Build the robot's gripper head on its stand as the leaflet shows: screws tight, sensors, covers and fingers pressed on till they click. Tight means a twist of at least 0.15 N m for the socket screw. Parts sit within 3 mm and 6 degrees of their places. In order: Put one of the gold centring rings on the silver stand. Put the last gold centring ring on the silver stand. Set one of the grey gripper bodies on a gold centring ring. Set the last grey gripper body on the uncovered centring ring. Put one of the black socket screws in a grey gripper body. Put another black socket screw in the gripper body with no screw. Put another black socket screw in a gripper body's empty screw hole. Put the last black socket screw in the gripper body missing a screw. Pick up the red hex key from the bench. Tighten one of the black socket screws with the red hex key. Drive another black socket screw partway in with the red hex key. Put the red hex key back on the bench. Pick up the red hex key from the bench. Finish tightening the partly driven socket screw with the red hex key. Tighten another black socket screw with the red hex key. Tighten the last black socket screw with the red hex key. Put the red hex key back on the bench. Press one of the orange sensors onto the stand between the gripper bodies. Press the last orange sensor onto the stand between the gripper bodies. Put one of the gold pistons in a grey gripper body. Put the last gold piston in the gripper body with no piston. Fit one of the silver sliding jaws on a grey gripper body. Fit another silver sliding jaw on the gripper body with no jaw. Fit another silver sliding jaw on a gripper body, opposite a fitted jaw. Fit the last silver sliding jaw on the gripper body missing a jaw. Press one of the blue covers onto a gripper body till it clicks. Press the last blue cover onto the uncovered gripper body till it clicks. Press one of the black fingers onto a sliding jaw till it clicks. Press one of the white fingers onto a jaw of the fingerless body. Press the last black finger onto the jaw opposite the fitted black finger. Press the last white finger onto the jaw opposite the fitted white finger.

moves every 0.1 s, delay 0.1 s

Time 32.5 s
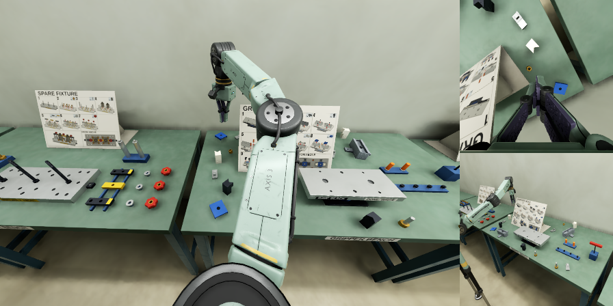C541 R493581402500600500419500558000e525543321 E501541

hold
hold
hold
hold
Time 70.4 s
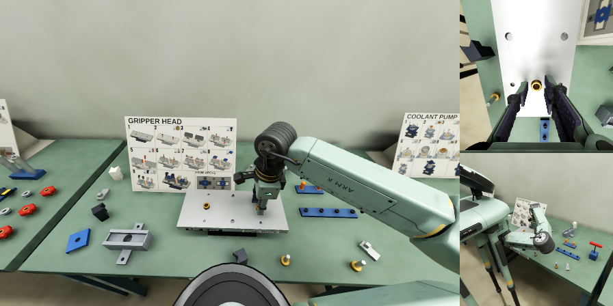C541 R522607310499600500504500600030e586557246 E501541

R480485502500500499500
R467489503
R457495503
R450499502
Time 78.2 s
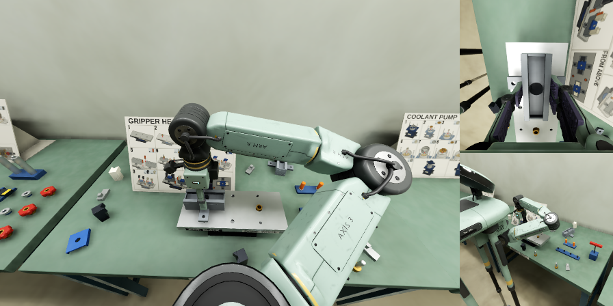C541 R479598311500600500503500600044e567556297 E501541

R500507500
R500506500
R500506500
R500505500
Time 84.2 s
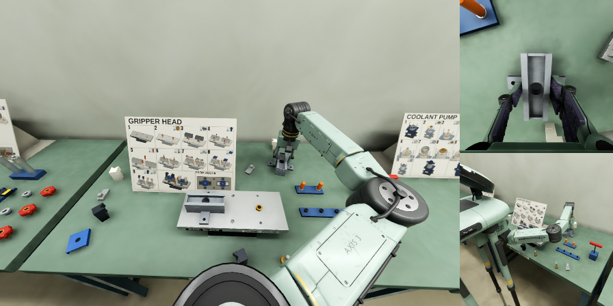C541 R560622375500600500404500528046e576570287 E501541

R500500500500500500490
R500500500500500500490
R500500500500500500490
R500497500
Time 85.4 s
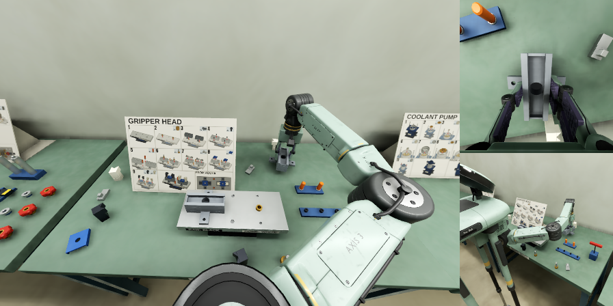C541 R560615375500600500404500528044e576567287 E501541

R498496496500502500500
R495494492500505500500
R491491485501509500500
R488489478500512500500
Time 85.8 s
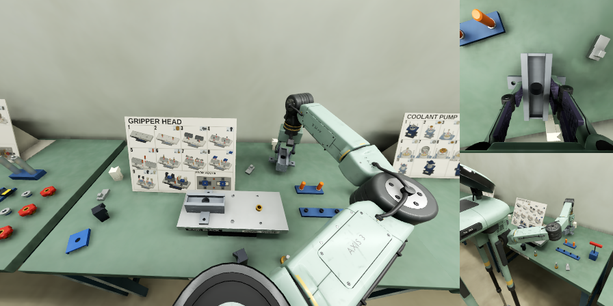C541 R558614373500600500406500533044e577566284 E501541

R486487474500514501500
R484485471500517501500
R483485469499518500500
R482485469499517500500
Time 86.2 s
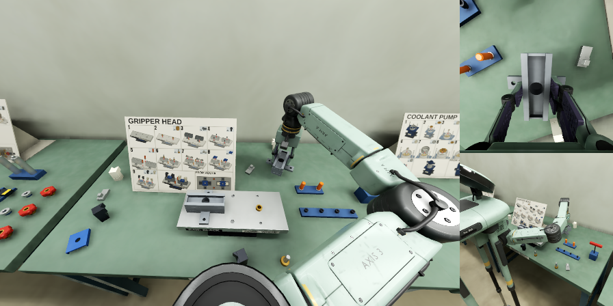C541 R553610363500600501414500551044e580563277 E501541

R482485469499518501500
R482485469500518501500
R483486470500517500500
R482487469499517500500
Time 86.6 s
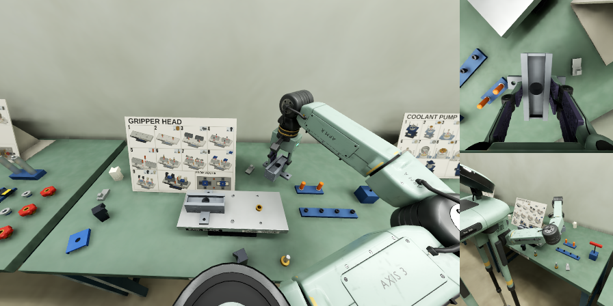C541 R545604350500600500430500571044e583559269 E501541

R482489469499518501500
R483491470500518501500
R483493470500517500500
R483494470499517500500
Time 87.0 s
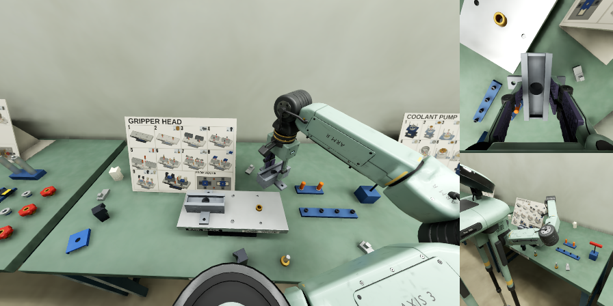C541 R536600335500600501454500589044e584554258 E501541

R483495470499517501500
R482496470500518501500
R483496470500518500500
R483497471500517500500
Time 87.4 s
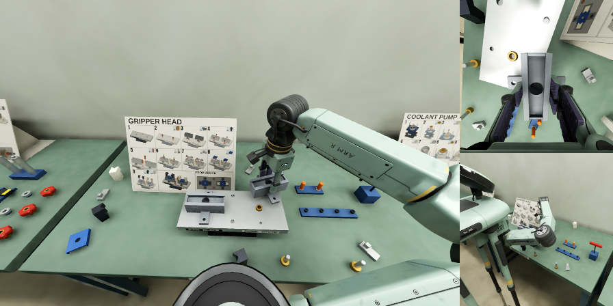C541 R530599323500600500475500597044e584551252 E501541

R485498473499515501500
R487498477499513501500
R491498484500509500500
R495498491500506500500
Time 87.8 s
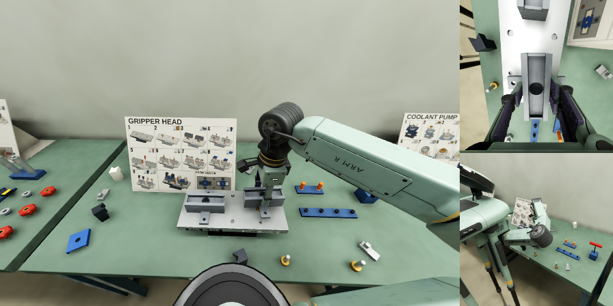C541 R523598312500600500498500600044e583546245 E501541

R497498496
hold
hold
hold
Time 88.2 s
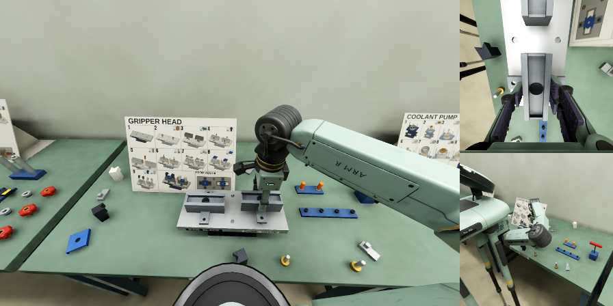C541 R522598310500600500503500600044e583545243 E501541

R500502500
R500506500
R499507499
R500506499
R500506500
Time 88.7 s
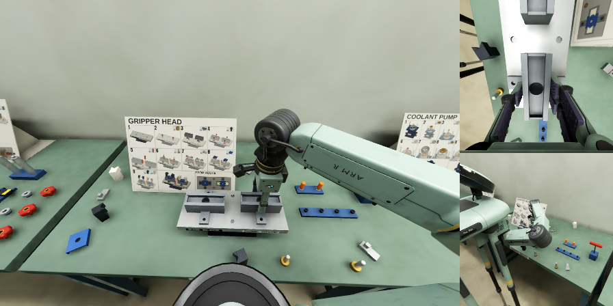C541 R521601309500600500503500600044e583547244 E501541

R500506500
hold
hold
R500501500500500500511
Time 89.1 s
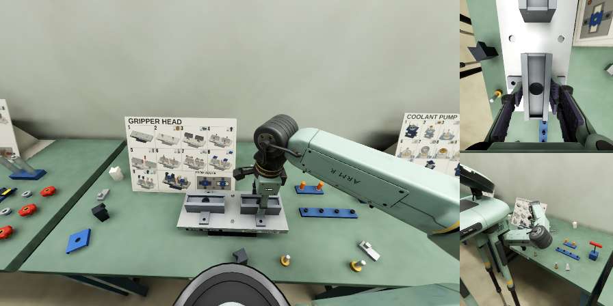C541 R522603310500600500503500600044e584547244 E501541

hold
hold
hold
R500499500
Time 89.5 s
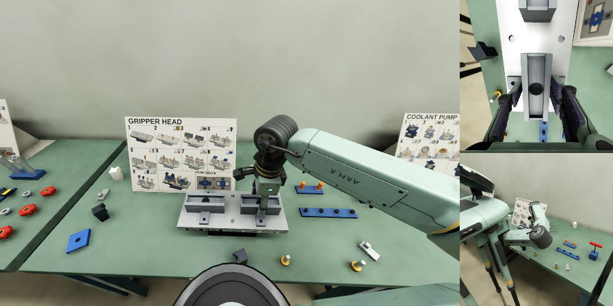C541 R522604310500600500503500600055e584548244 E501541

R500494500
R500487500
R500480500
R500476500
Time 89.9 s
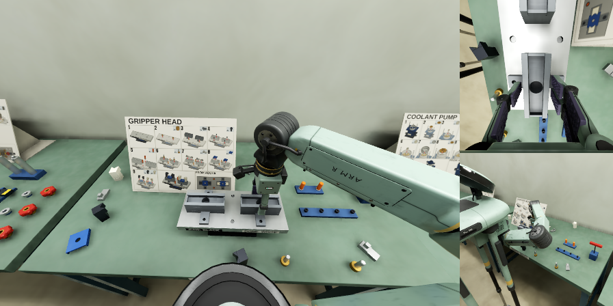C541 R522601310500600500503500600055e583547244 E501541

R500480500
R500486500
R500493500
R500498500
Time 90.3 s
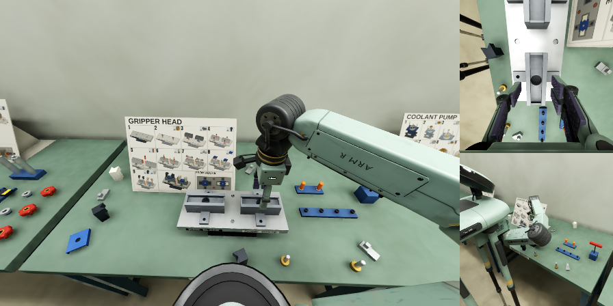C541 R522592310500600500503500600055e582543244 E501541

hold
hold
hold
B497496500
B493490500
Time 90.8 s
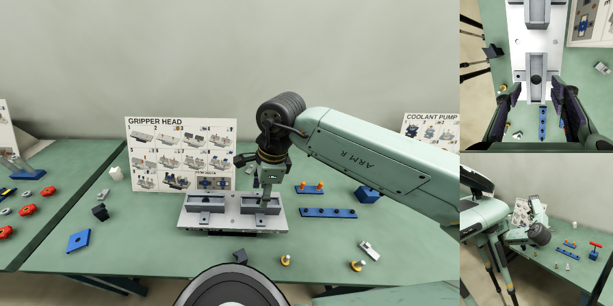C541 R522592310500600500503500600055e583543243 E501541

B487484500
B482478500
B477472500
B474467500
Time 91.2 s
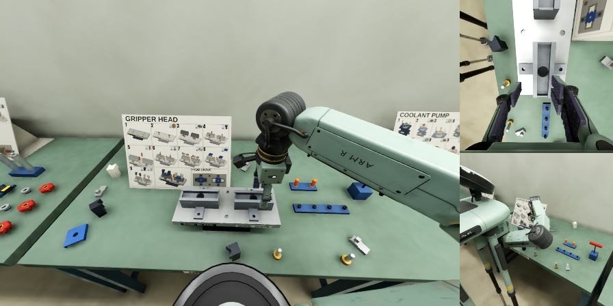C541 R522592310500600500503500600055e584543242 E501541

B471463500
B468460499
B467459499
B467460500
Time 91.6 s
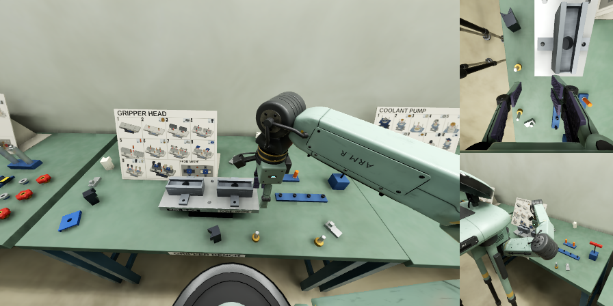C541 R522592310500600500503500600055e582543243 E501541

B468460500
B470462500
B472465500
B475469500
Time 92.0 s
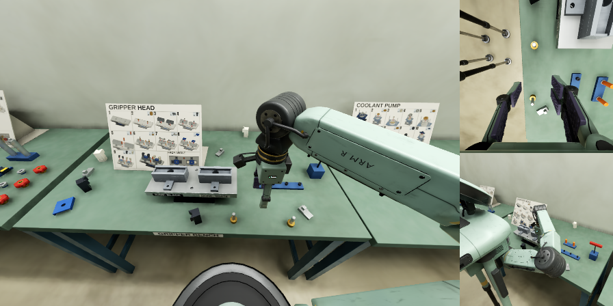C541 R521592310500600500503500600055e583544242 E501541

B478474500
B483479499
B489486500
B494492500
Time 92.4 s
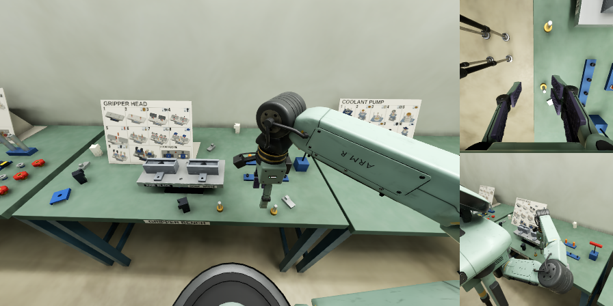C541 R521592310500600500503500600055e582544244 E501541

hold
hold
hold
hold
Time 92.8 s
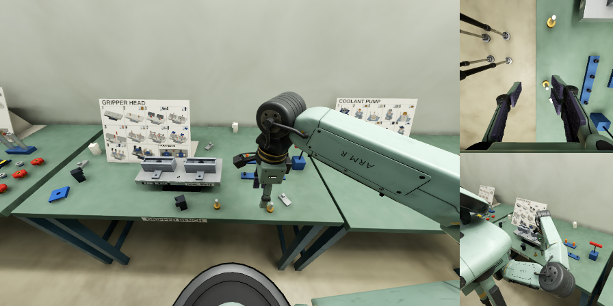C541 R522592310500600500503500600055e582543244 E501541

hold
hold
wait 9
R503502504500502500500
R507504510500505500471
